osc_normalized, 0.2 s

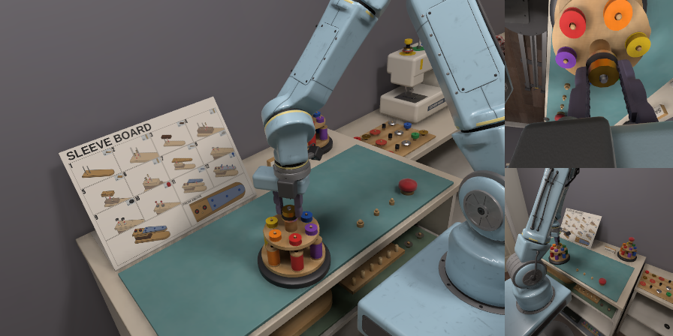R 362 186 155, 0 -1 -100, 87 50 -1, 29. Camera -135 595 645, 72 -47 -51, -60 -79 -12

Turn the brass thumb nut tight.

[-0.009, 0.028, 0.000, 0.002, 0.001, -0.543, 1.00]
